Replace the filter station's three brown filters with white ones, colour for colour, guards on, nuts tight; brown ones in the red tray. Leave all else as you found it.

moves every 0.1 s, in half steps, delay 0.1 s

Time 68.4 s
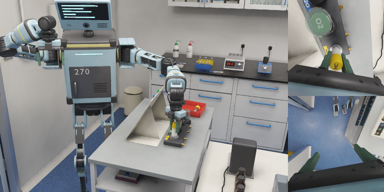C521 R378604632501600500599499515110e313585652 L544689612500600500565500424030e539620688

hold
hold
hold
hold
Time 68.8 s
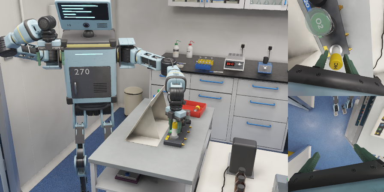C521 R378604632501600500599499515110e313585652 L544689612500600500565500424048e539620688

hold
L500478500
L500452500
L500428500
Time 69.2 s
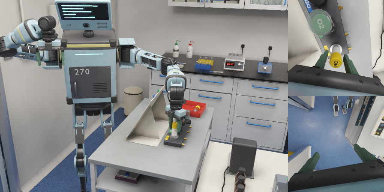C521 R378604632501600501599499515110e313585652 L544684612500600500565500424048e540617688

L502422505
L510434522
L518458545500500500504
L528480568
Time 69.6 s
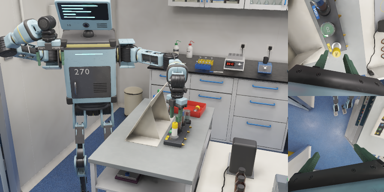C521 R378604632501600501599499515110e313585652 L546671617500600500565499424052e544612695

L536494585502500501503
L539502592
L539502597500500500504
L540502595
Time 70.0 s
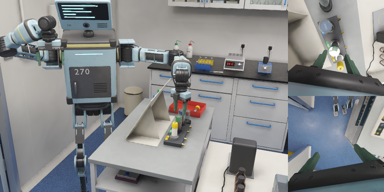C521 R378604632501600501599499515110e313585652 L554670634500600500565500424059e552612709

L540502595
L539502597
L539502597501500503505
L540510595
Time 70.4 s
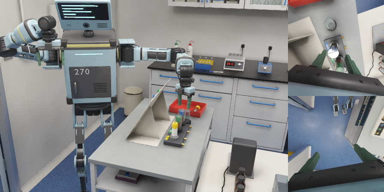C521 R378604632501600501599499515110e313585652 L562671655501600499565499424064e557612730

L538520590
L529538571
L518552549
L511548524
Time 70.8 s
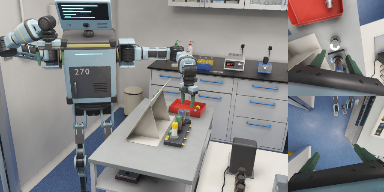C521 R378604633501600500599499515110e313585652 L570677673500600500565500424064e557613748

L505534509
L501516503
hold
hold
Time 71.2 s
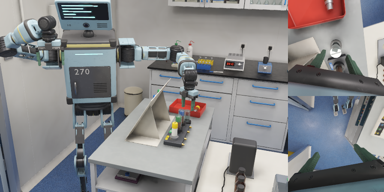C521 R378604632501600500599499515110e313585652 L571683675500600500565500424064e557613750

hold
hold
L501518498
L500538500
L500558500
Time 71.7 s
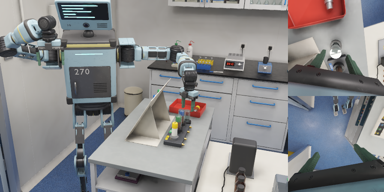C521 R378604632501600500599499515110e313585652 L571686675500600500565500424064e557613750

L500568500
L500562500
L500550500
L500534500
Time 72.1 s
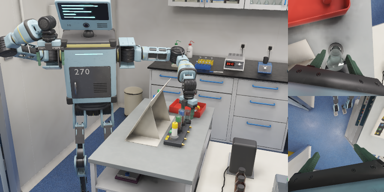C521 R378604632501600501599499515110e313585652 L571699675500600500565500424064e557615746

L499522502
hold
L500502500
hold
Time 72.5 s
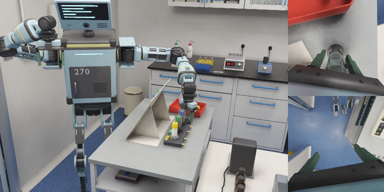C521 R378604632501600500599499515110e313585652 L571703675500600500565500424064e557615744

L500500500500500500464
hold
hold
hold
hold
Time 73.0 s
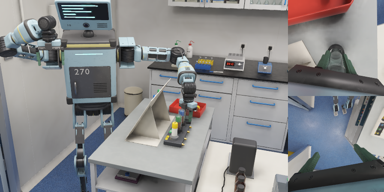C521 R378604632501600500599499515110e313585652 L571703675500600500565500424040e557615744

hold
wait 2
L500478500
L500452500
L501428498
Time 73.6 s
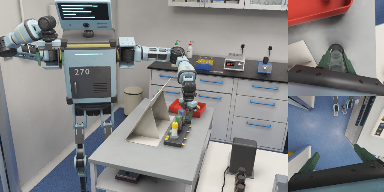C521 R378604632501600501599499515110e313585652 L571700675500600500565500424039e557615745

L499410497
L498402499
L500402500
L500412496
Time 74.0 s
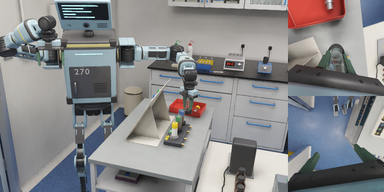C521 R378604632501600500599499515110e313585652 L571680675500600500565500424039e557613750

L498422490
L491430479
L485436468
L478440449
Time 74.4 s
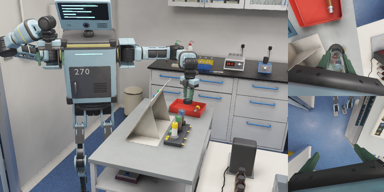C521 R378604633501600500599499515110e313585652 L569663672500600500565500424039e557611749

L472446432
L468462417
L465482409e494492411
L462494406
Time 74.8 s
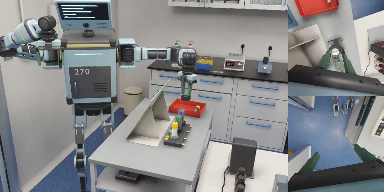C521 R378604632501600500599499515110e313585652 L563653657499600500565501424039e557611735

L462496406
L460498405
L459498407
L459498407
